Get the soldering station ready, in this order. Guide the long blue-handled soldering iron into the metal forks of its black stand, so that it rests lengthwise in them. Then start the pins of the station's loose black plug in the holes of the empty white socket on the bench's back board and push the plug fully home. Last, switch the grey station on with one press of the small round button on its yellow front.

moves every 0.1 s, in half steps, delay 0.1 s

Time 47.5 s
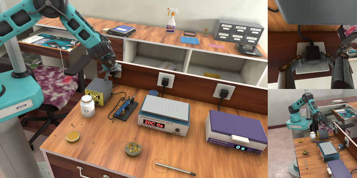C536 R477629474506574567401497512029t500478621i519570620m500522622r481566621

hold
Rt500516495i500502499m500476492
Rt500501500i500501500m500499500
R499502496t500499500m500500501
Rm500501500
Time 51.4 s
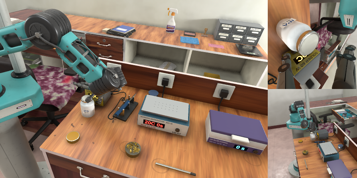C536 R457630420444568547429432515106t500436622i519582612m500563623r481586609

R487514509
R482516511
R484516512
R490514514
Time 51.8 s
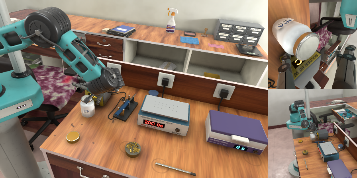C536 R454633422444568547429432515106t500436622i519582612m500563623r481586609

R496512513
R500510513
R501508511
R500504508t500500499
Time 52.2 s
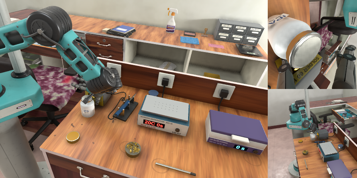C536 R453636425444569547429432515106t500436622i519582612m500563623r481586609

hold
R499502502
hold
R501498498
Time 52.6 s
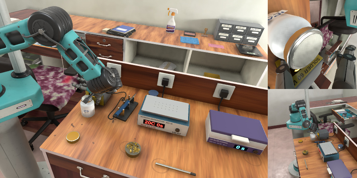C536 R453636425444569547428432515106t500436621i519582612m500563623r481586609

R501492490
R502484480
R512468474501500498500
R523452474502500494500
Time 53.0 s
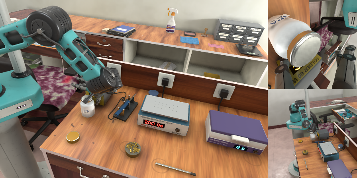C536 R454634422444569547428432515106t500436621i519582612m500563623r481586609

R525432474502498486500
R522416477504500480500
R515404479505500476500
R505404483504500472500
